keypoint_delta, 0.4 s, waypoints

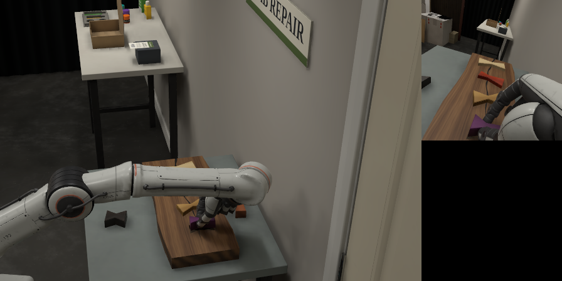R -6 1019 1315, -33 94 6, -4 -8 100, 0, tips 30 62 175, 31 90 177, 8 57 91, -14 54 83, -30 53 77. Base. Camera 1090, 1 50 86, 100 -1 0

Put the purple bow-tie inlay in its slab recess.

R500510500499499499499499499t503523490i498480493m500500500r500499500l501500500 B500500500
